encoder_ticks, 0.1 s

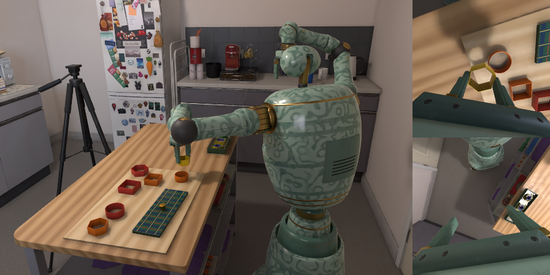R joints 151 34 -91 101 -95 135 -157, 387 -140 394, 0 0 -100, 0 100 0, 110. L joints 83 101 -73 127 122 -102 79, 345 451 86, 0 1 -100, -35 94 0, 51. Torso joints 224. Base. Camera -877 953 695, 83 -42 -36, -46 -89 -2
3762,2438,1012,3198,962,3581,260,110,2990,3198,1212,3498,3438,886,2949,51,224,0,0,2048

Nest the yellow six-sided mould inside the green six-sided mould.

3762,2438,1012,3197,963,3580,260,110,2975,3080,1254,3492,3446,830,3081,46,224,0,0,2048
